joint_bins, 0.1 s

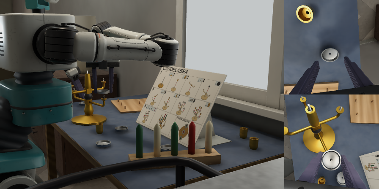R joints 84 15 -78 120 -106 84 42, 346 79 160, 19 35 -92, 89 -47 0, 50. L joints 104 91 -117 101 -91 54 -4, 453 499 50, 38 -9 -92, 22 98 0, 69. Torso joints 257. Base. Camera -299 -1094 401, 57 80 -19, 81 -58 0

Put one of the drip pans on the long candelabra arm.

127 128 127 128 127 127 128 80 128 128 128 128 128 128 128 137 128 128 128 128
